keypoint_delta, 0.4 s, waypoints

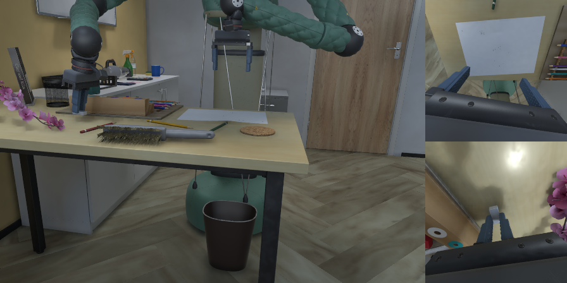R -418 183 993, -23 97 7, -31 0 -95, 16. L 66 52 1128, 1 100 4, -92 0 40, 110. Base. Camera 958, 1 27 96, 100 -2 0

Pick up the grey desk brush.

R502513500495500484505500514 L500500500 B500500500
